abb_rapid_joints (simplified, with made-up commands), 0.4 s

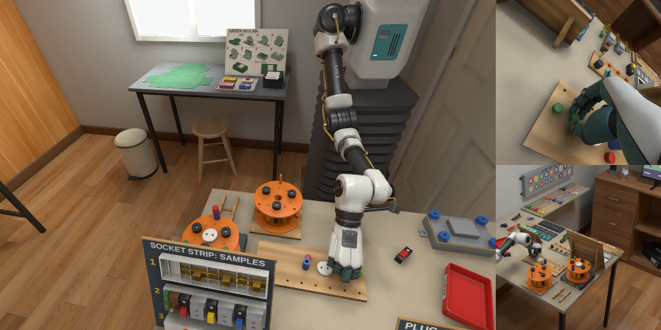R joints 36 -7 59 -13 -58 13, 640 -184 32, 0 0 -100, 99 -14 0, 8, tips 15 36 124, 24 60 125, 6 59 125, -10 40 64, -21 39 58. Torso joints 387. Base. Camera 978 -398 685, -76 -6 -65, -5 100 -4
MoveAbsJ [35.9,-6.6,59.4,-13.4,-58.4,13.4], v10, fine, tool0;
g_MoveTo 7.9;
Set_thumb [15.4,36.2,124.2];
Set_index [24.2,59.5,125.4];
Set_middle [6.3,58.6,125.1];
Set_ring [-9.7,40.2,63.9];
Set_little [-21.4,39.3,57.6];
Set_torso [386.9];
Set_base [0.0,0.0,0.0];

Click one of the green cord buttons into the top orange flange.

MoveAbsJ [35.8,-6.7,62.4,-13.1,-61.2,12.7], v40, fine, tool0;
g_MoveTo 0.0;
Set_thumb [16.1,47.1,120.8];
Set_index [23.1,53.6,123.5];
Set_middle [6.2,52.7,123.2];
Set_ring [-9.6,40.1,59.2];
Set_little [-20.5,39.8,54.9];
Set_base [0.0,0.1,0.0];
